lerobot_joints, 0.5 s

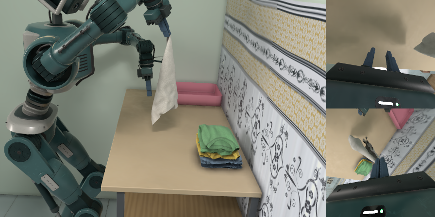R joints 132 30 -92 98 -69 79 -70, 450 -38 427, 43 29 -86, 51 70 49, 2. L joints 87 47 -88 122 83 -81 -106, 400 124 125, 14 -15 -98, -5 -99 15, 32. Torso joints 339. Base. Camera 341 -1385 646, 8 93 -37, 100 -6 6
{"right_j1.pos": 132.5, "right_j2.pos": 30.2, "right_j3.pos": -91.8, "right_j4.pos": 97.6, "right_j5.pos": -69.2, "right_j6.pos": 78.7, "right_j7.pos": -70.0, "right_grip.pos": 1, "left_j1.pos": 87.0, "left_j2.pos": 46.8, "left_j3.pos": -87.7, "left_j4.pos": 122.4, "left_j5.pos": 82.7, "left_j6.pos": -80.7, "left_j7.pos": -106.3, "left_grip.pos": 29, "t1.pos": 339.2, "forward.pos": 0.0, "left.pos": 0.0, "turn_left.pos": 0.0}

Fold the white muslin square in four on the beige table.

{"right_j1.pos": 132.5, "right_j2.pos": 30.2, "right_j3.pos": -91.8, "right_j4.pos": 97.7, "right_j5.pos": -69.2, "right_j6.pos": 78.6, "right_j7.pos": -70.0, "right_grip.pos": 0, "left_j1.pos": 89.0, "left_j2.pos": 45.9, "left_j3.pos": -86.6, "left_j4.pos": 130.0, "left_j5.pos": 73.7, "left_j6.pos": -80.6, "left_j7.pos": -96.2, "left_grip.pos": 29, "t1.pos": 339.2, "forward.pos": 0.0, "left.pos": -0.1, "turn_left.pos": 0.0}
